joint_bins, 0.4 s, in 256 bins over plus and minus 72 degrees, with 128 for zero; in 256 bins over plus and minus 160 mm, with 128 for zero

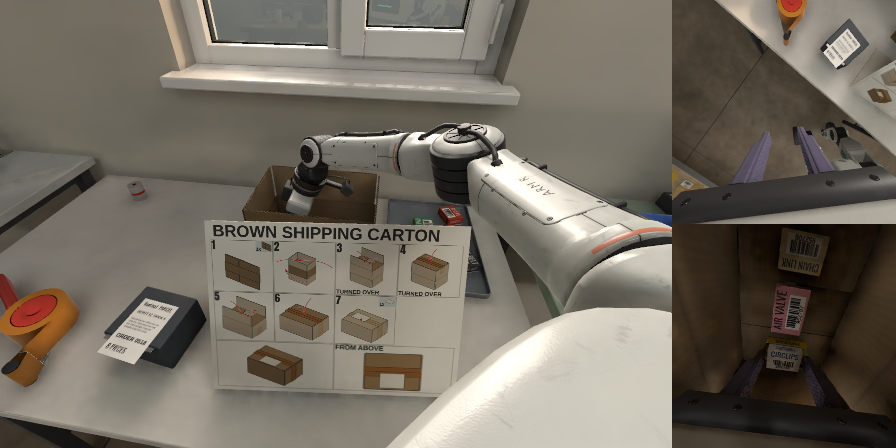R joints 81 35 -103 46 111 -56 -39, 662 -305 51, 25 24 -94, -69 72 1, 70. L joints 109 60 -81 111 109 -110 -124, 389 280 336, 0 0 -100, 2 -100 0, 49. Torso joints 381. Base. Head -38 40. Camera 137 -52 579, 60 -47 -65, -61 -79 0

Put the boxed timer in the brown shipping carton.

132 131 128 133 126 125 132 140 128 128 128 128 128 128 128 97 128 128 128 128 128 128
